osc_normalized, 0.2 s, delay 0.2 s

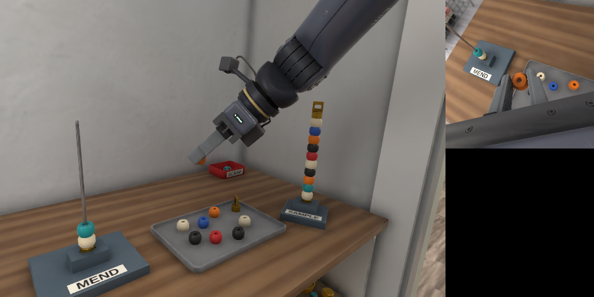R 522 29 183, 52 48 -70, 68 -73 0, 24. Base. Camera 104 268 314, 80 -55 -24, -56 -83 4

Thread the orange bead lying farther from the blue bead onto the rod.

[0.032, 0.233, 0.183, 0.001, -0.004, 0.094, 0.71, 0.000, 0.000, 0.000]
